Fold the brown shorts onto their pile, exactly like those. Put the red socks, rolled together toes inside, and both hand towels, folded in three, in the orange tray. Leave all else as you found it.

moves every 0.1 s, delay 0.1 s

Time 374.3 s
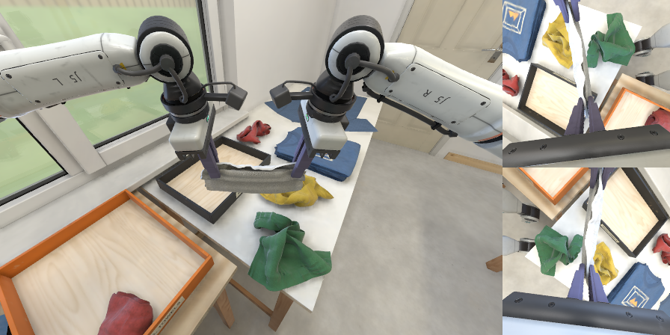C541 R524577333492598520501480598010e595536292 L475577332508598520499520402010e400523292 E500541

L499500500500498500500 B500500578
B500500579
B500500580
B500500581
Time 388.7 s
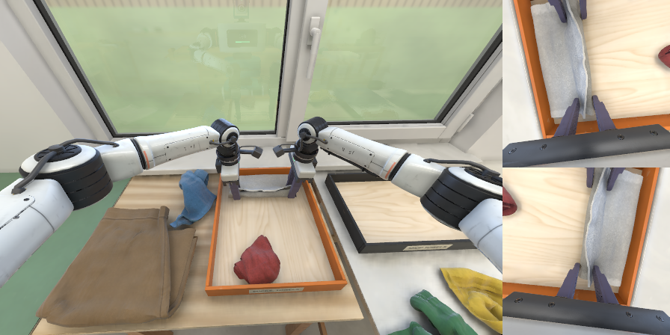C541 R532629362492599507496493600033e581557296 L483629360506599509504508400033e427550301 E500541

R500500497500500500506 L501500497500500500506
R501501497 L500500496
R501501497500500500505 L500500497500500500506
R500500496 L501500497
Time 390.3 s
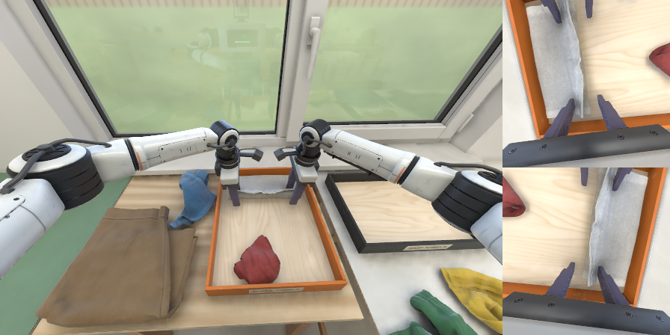C541 R532628358492599507496493600056e585558295 L484628356506599508504508400056e424549301 E500541

R501491501500500500494 L501492500500500500494
R500491502 L501491501
R499491503501500500493 L500491502500500499489
R499493503 L500493503
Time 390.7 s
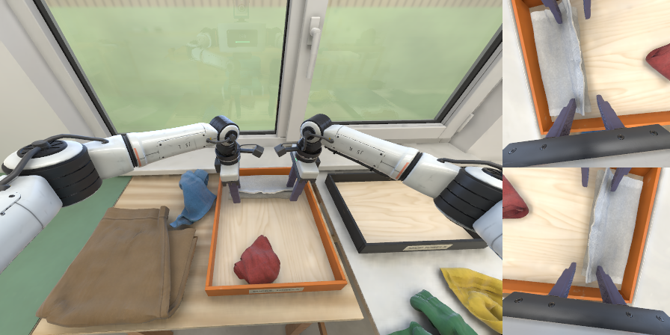C541 R532624358492599507496492600045e585555295 L484624356507599508504508400045e423547301 E500541

R500496503501500499490 L499496503501500500491
R500498505 L500498504
R500498506501500500491 L499499506501499500490
R500499506 L500499506
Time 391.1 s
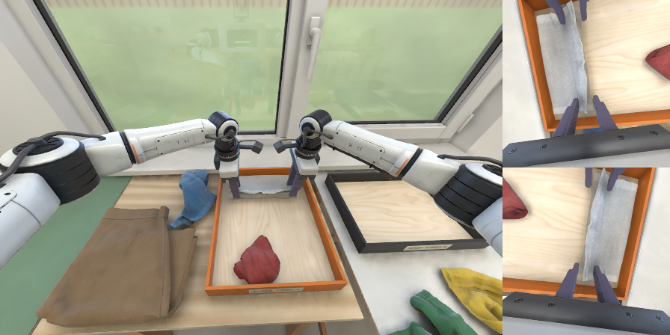C541 R532622360493599509496491600035e584555296 L484622358507599509504509400036e424547301 E500541

R500500505501500500500 L500500505501500500500
R500501503 L500501503
R500502501 L500503501
R500505500 L500505500
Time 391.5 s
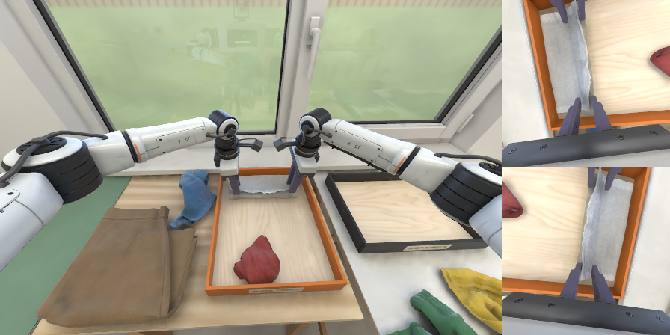C541 R532622362493599510496490599026e583554296 L484622360507599510504510401026e425547301 E500541

R500507500 L500506500
R499508500 L500508501
R500509500 L500509500
R500510500 L500509500
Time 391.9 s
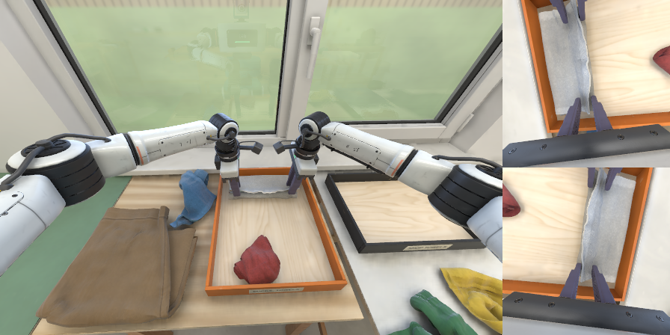C541 R532625362493599510496490599026e583556296 L484625360507599510504510401026e425548301 E500541

R500509500 L500509500
R500507500 L500508500
R500505500 L500506500
R500503500
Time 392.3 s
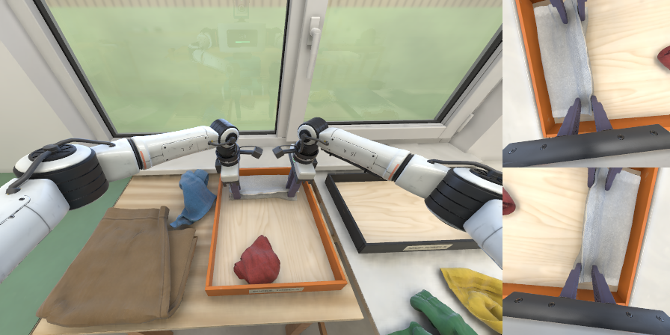C541 R532628362493599510496490599026e582557296 L484628360507599510504510401026e426550301 E500541

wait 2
R500502500
hold
L500502500
R500503500
R500502500500500500504 L500503500500500500504
hold
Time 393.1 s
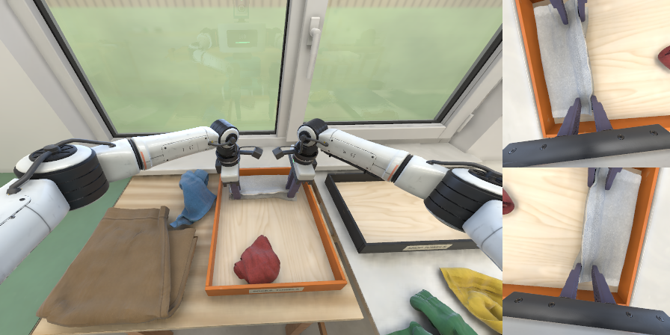C541 R532629362493599510496490599026e582558296 L484628360507599510504510401026e426550301 E500541

L499502500
hold
R500503499500500500504 L500502499500500500505
hold
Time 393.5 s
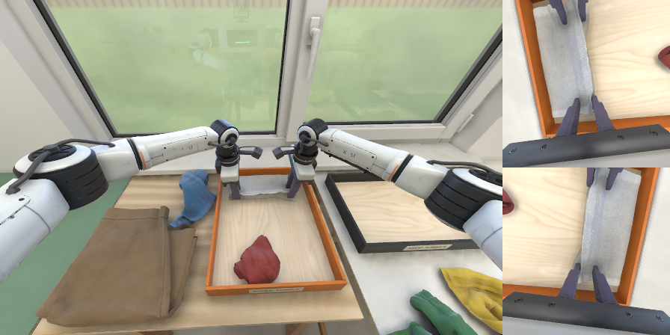C541 R532629362493599510496489599034e583558296 L484628360507599511504510401034e425550301 E500541

R501503497499500500504 L500503498500500500504
L500503498
R501503497500500500505 L500501498500500500504
R501503496 L500501498
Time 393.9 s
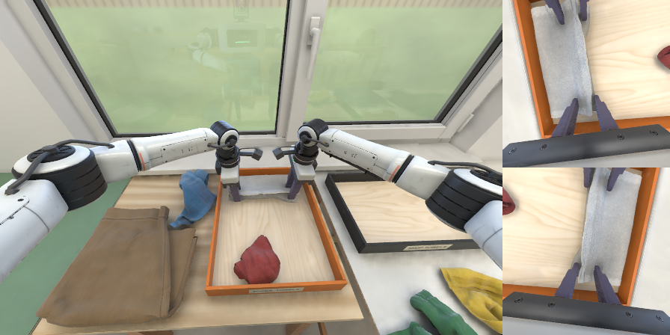C541 R532629361493599510496490599042e583558296 L484629359507599511504510401042e425550301 E500541

R501503496499500500504 L500502498500500500504
L500502498
R500503497500500500504 L500502498500500500504
R500502497 L500502497
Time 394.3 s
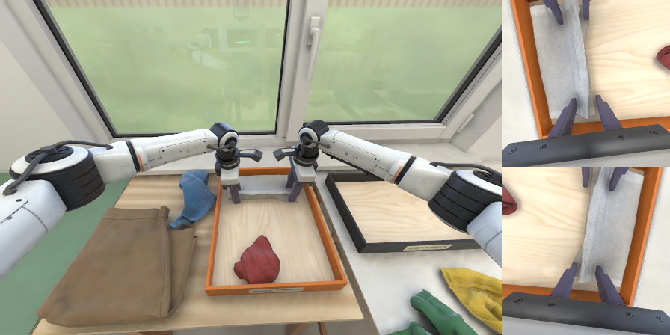C541 R532629360492599510496490599050e584558295 L484629358507599511504511401050e424550301 E500541

R501502497500500500504 L501502497499500500504
R501502497 L501503498
R501502498 L500502498
R500502498 L500502497
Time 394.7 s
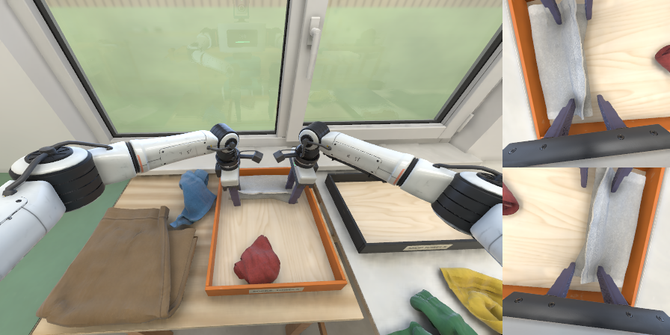C541 R532630359492599510496489599054e585558295 L484630357507599511504510401055e424550301 E500541

R500502498
hold
hold
L501497499499500499496
L501491499499500497490
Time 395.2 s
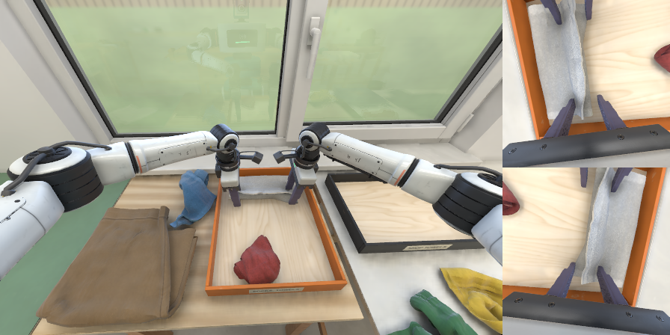C541 R532630359492599511496489599054e586558294 L484630357507599511504511401055e423550301 E500541

L502484500499501494500
L503480501500501492483
L506483500500501491500
L508489500499501489495
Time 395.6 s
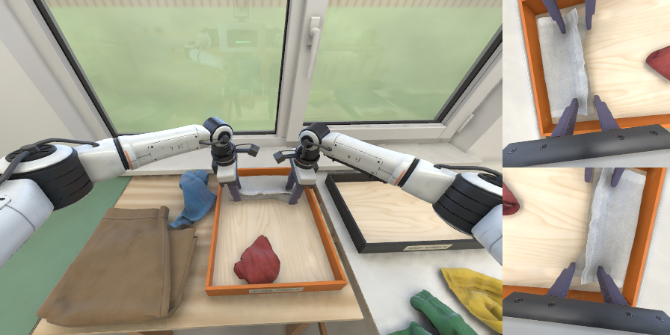C541 R532630359492599511496489599054e586558294 L485623357517598510504510401037e417549300 E500541

L510494501499501488500
L511496501500501489495
L514497501500501489500
L517498502500500488495
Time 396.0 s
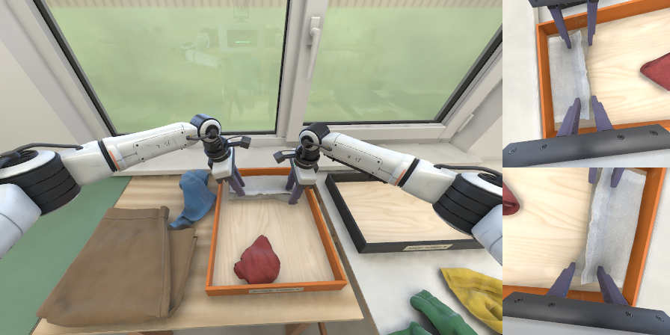C541 R532630359492599510496489599054e586558294 L490620357533594509504508400027e413552298 E500541

L517499502500500488500
L519498502500501489495
L521499502500501489500
L523499501500501488497
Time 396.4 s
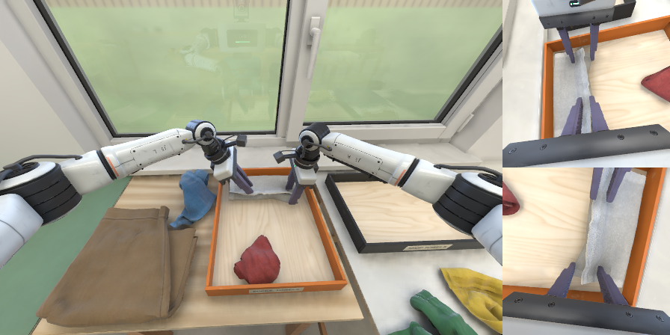C541 R532630359492599510496489599054e586558294 L498619358550586508504507400017e414557297 E500541

L523501501500501489500
L526502501500501490500
L531505501500500490500
L533509501499500491500
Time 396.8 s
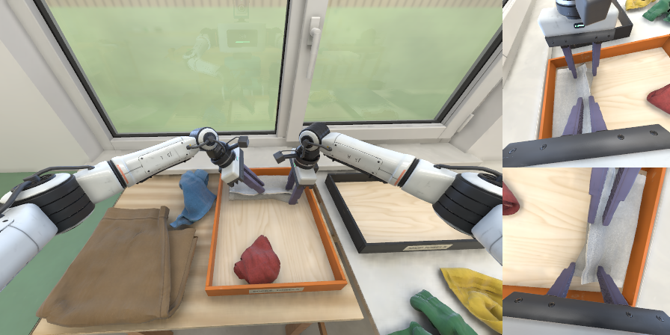C541 R532630359493599510496489599054e586558294 L508619358562578507504506400014e416562297 E500541

L525511501499500493500
L515513501500500495500
L507513501
L503512501
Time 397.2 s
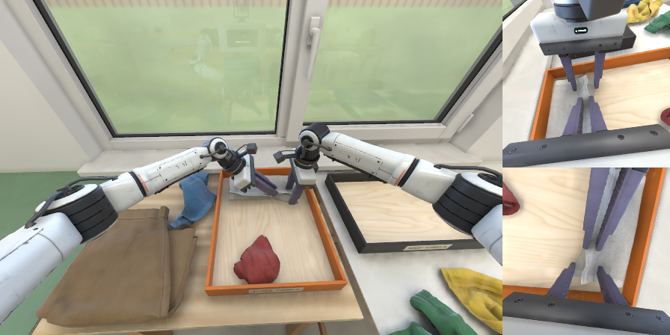C541 R532630359492599510496489599054e586558294 L518624358570571506504505400014e424568296 E500541

L501509500
hold
hold
hold
